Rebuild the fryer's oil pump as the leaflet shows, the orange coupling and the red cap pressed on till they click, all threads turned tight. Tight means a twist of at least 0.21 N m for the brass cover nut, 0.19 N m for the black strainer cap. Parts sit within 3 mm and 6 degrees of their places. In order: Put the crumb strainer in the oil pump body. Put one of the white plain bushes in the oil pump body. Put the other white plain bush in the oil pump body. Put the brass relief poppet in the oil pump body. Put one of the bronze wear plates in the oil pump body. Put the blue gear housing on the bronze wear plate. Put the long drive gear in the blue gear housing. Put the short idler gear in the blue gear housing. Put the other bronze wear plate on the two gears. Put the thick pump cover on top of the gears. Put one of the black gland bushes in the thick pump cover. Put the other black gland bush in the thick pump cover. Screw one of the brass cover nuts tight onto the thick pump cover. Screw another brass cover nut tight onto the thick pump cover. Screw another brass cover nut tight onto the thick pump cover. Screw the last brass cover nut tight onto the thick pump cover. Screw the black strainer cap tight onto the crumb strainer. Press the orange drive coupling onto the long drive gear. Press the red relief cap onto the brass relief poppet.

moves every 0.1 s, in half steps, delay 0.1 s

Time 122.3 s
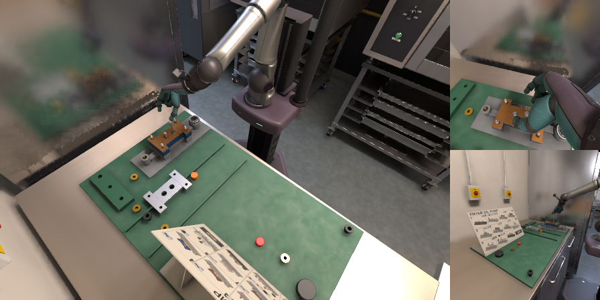C553 R449654410465584458428504569035t515512624i515581625m506544574r490541566l479539559e544576473

R500500503
Rt500498501i501504501m500500504
Rt500490501i503512501m499503521
Rt500482500i505518500m499525542
Rt500480499i506517499m500549544
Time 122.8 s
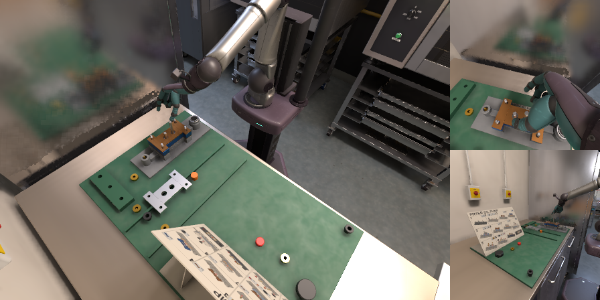C553 R449654410465584458428504569052t515503625i518593627m505547598r490541566l479539559e544576473

Rt500485498i506513498m501557528
Rm501536508
Ri502503499m501519500
hold
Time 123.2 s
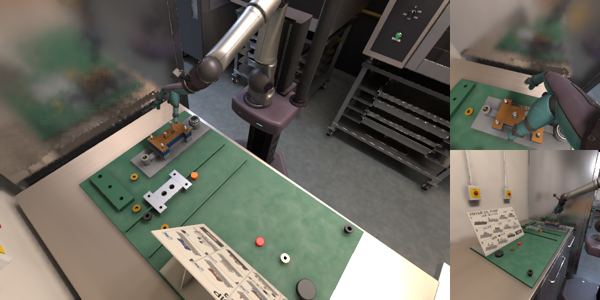C553 R449654410465584458428504569096t515488623i523605624m506602625r490541566l479539559e544576473

hold
R497496498499498502500
R492492491499494504500
R481484478501488508500
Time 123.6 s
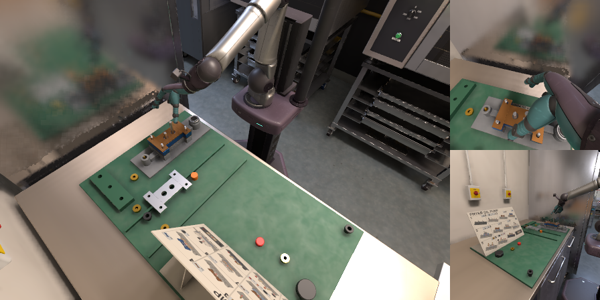C553 R449654409465584458427504568096t515488623i523605625m507606625r490541566l479539559e544576473

R471474463502480514500
R464464445503470520500
R456456429506460525500
R453446414507452530500
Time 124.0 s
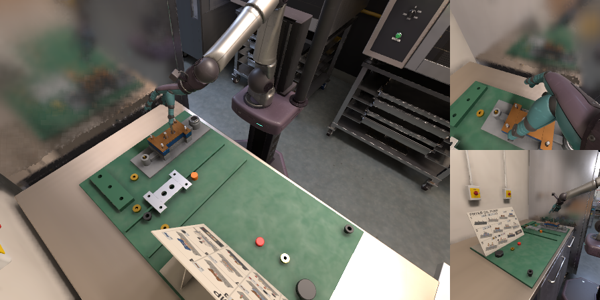C553 R444649401464581454418496557096t515488623i523605625m507606625r490541566l479539559e541576471

R452440398509444534500
R458436384512436540500
R466434373516428542500e452506481
R477436366519422545500
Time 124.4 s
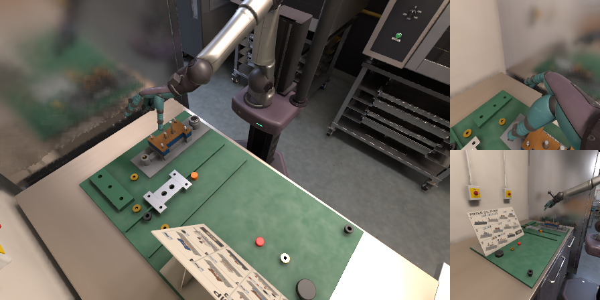C553 R436639383465577447407475526096t515488623i523605625m507606625r490541566l479539559e535576467

R487440362522416547500
R502448363528412549500
R515462368532408550500
R527480379538406549500
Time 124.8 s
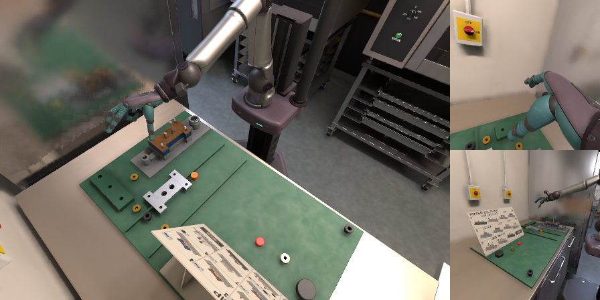C553 R436631360471577443416451477096t515488623i523605625m507606625r490541566l479539559e526578463

R535498396542406550500e433520476
R538518414546404548500e427526477
R538538434548404542500e419532478
R537560455549404535500
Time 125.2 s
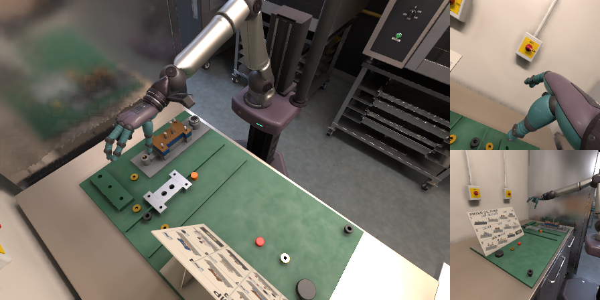C553 R442633344478584450457446428096t515488623i523605625m507606625r490541566l479539559e515582458

R533574477547408528500
R528582499544410521500
R523584520541414516500
R515586537539418515500
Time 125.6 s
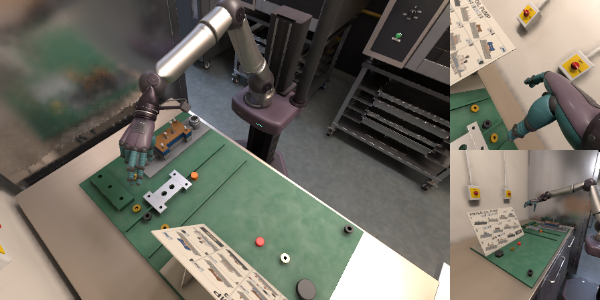C553 R447646342487592464506464407096t515488623i523605625m507606625r490541566l479539559e503588454

R508584552537424511500e426552478
R503578562537428508500e431552482
R498572569534434506500
R492564572530442503500
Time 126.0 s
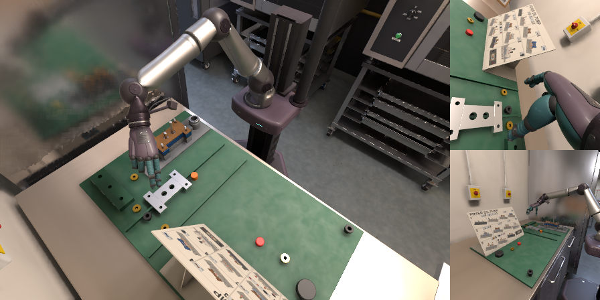C553 R448659351493598479546485412096t515488623i523605625m507606625r490541566l479539559e492596451

R490556573527448501500
R489548570526456499500
R490540563522462497500e463540489
R491532554520470497500e468534493
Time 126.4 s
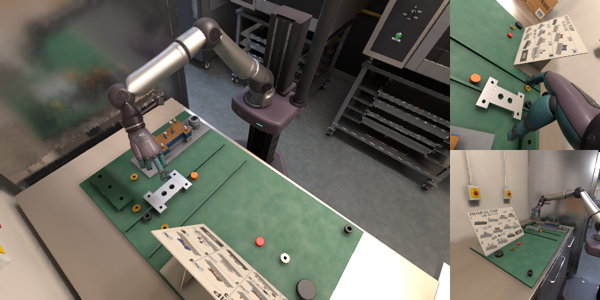C553 R446668363497600492567496426096t515488623i523605625m507606625r490541566l479539559e486602449

R492524544515476497500
R496516532511482499500
R497510520
hold
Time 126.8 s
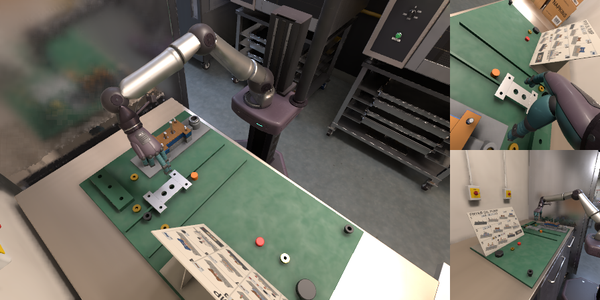C553 R445671369498600499575501434096t515488623i523605625m507606625r490541566l479539559e482606448

hold
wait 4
R504498501
hold
hold
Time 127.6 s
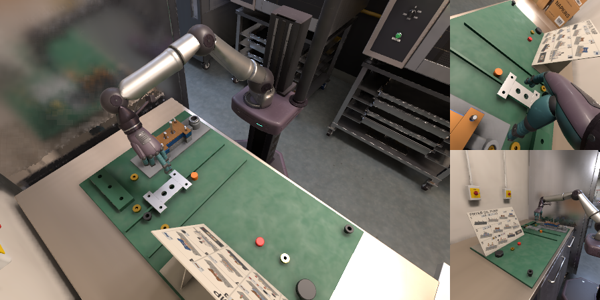C553 R445672369498600500576501435096t515488623i523605625m507606625r490541566l479539559e482606448

hold
hold
R507494490t500507501i500491500m500491500
R513494477501500498500t500511501i500489500m500488500
R523512457t500508501i500495500m500495500
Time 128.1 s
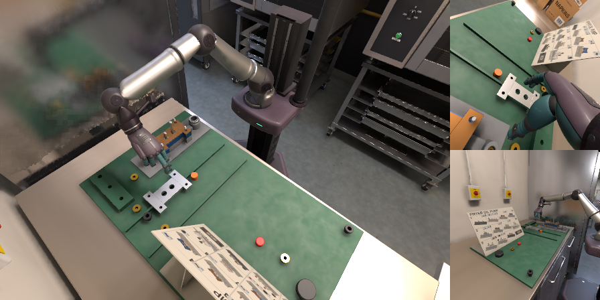C553 R446671368498600500576501435088t515494624i523596625m507598625r490541566l479539559e482606447

R531536440t500505500i500498500m500495500
R535560431t500507501i500496501m500496500r500500499
R535570431t500502500i500498500m500497500r500499500
R530568445
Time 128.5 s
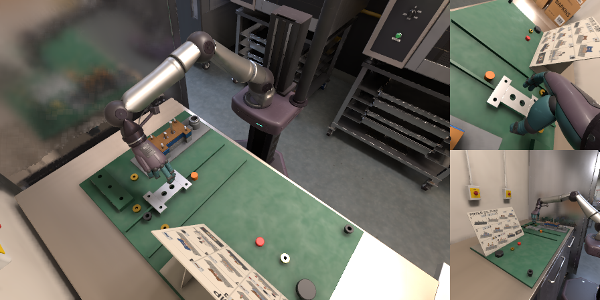C553 R451679357499600500576501435076t515502625i523593626m506593625r490540566l479539559e482610440

R522556461
R513536480
R507518490
hold
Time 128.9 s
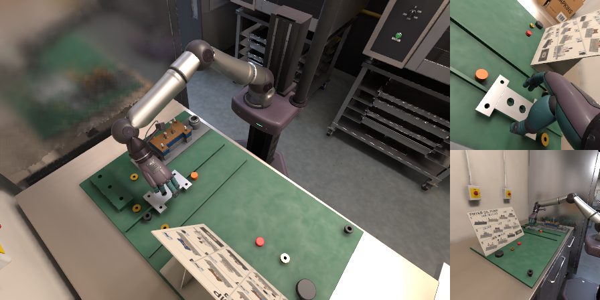C553 R453686352499600500576501435079t515500624i523594625m506594625r490540566l479539559e481613437

hold
hold
hold
R498510503496500499500t500505500i500495500m500495500
R496524505492500497500
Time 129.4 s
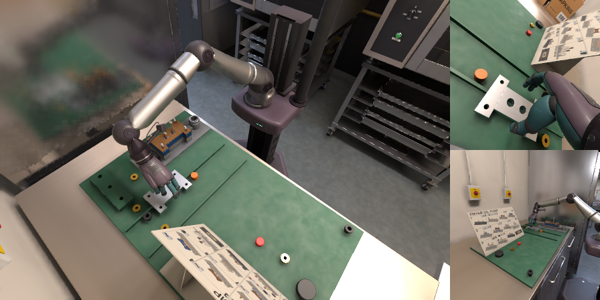C553 R454687352499600500576501435077t515501624i523593625m506593625r490540566l479539559e481614437

R496532505t500505500i500494500m500495500
R499532504t500504500i500498500m500498500
R500526503t500514500i500493501m500493500r500501498l500500499
R500518503t500505500i500497500m500497500r500501500l500499500
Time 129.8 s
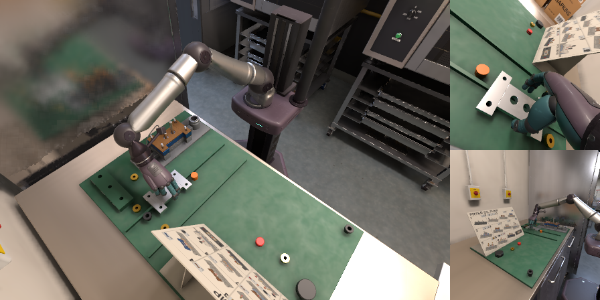C553 R453692352501600497576498435063t515509625i523587625m506587625r490540566l479539559e479616438

R500510503t500498500i500499500m500499500
R502504501t500494500i500502500m500503500r500500501
Rm500502500
Ri500501500
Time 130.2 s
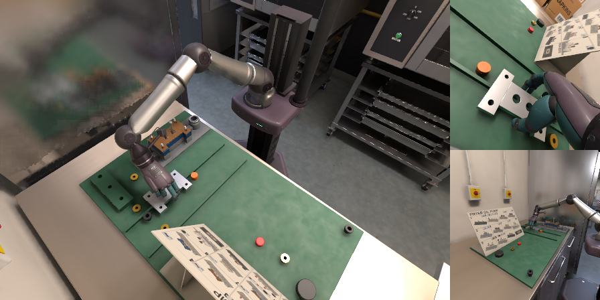C553 R453693352501600497576498435065t515507625i523586626m506587625r490540566l478539559e478616438

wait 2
R500500503t500504500i500496500m500495500
hold
Rt500504500i500496500m500495500
R500500500t500504500i500496500m500499500
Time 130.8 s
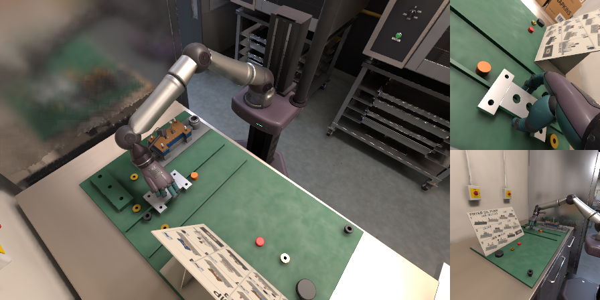C553 R453694352501600497576498435058t515510625i523583626m506583625r490540566l478539559e478616438

Rt500504500i500495500m500501500
R500496503t500504500i500501500m500501500
R500478503t500508499i500496499m500495499
R500456507t501525495i499487498m500486497r500500497l501501498
R500422520t503540488i498478496m499479494
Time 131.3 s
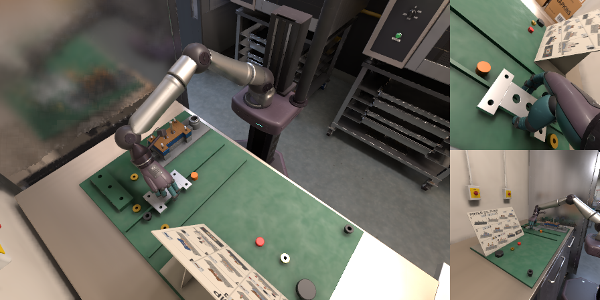C553 R453692352501600497576498435054t515513624i524582625m506583625r490540566l478539559e479615438

R500394540t504539487i498479497m499480495r500500497l501501497
R496382568502500501500t503528487i499480495m499481495r500500497
R496384590t497478509i502507503m501507505r500500499l500500499
R496418578t497479511i502504503m501505506r500500504l500499504
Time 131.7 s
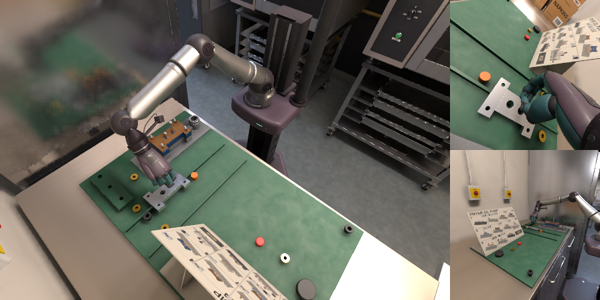C553 R452676359500600497576498435000t518553613i522560622m505557619r490540562l479540556e483606445

Rt497483510i501503503m501504505l500499504
R500484520t499498503m500497501
Rt500504501i500495500m500495500
Rt500506500i500494500m500495500
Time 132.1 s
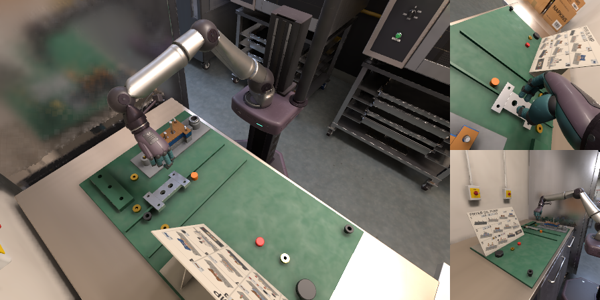C553 R452669367500600498576498435014t515534625i524564626m506563625r490540566l479539560e485603449

Rt500506500i500494500m500495500
Rt500506500i500494500m500495500
R502500501t500501500i500498500m500501500
R502498494498500499500t500483500i500514500m500514500
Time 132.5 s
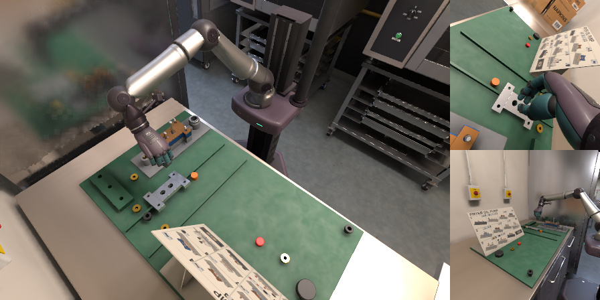C553 R452668367500600498576499435001t515541625i524556626m506557625r490540566l479539560e485602449

R502498484495500496500t500470500i500522500m500522500
R499516469492500491500t500462499i500530500m500532500
R498542456489500484500i500525500m500525500
R499568449486500479500i500516499
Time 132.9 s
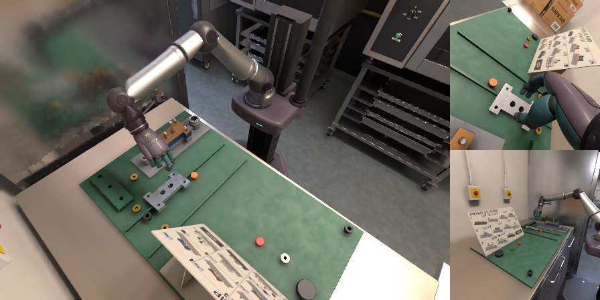C553 R452670364503600495576495435060t515509625i524582626m506585626r490540566l479539560e482606447

R497582448483500477500
R497580458483502479500m500501500
R499568469487502485500
R499546482
